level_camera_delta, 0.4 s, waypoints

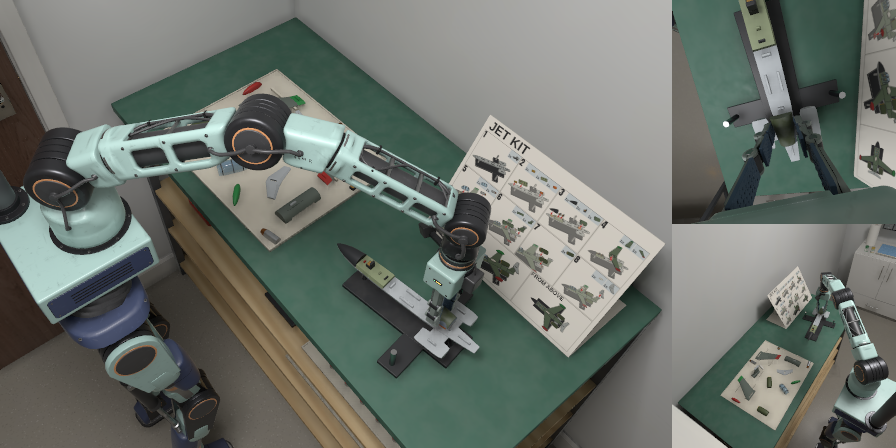R 207 1093 620, -1 100 0, 67 1 74, 35. Base. Camera 1203, 0 80 60, 100 0 0

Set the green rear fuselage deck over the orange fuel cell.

R503505498500501498497 B500500500
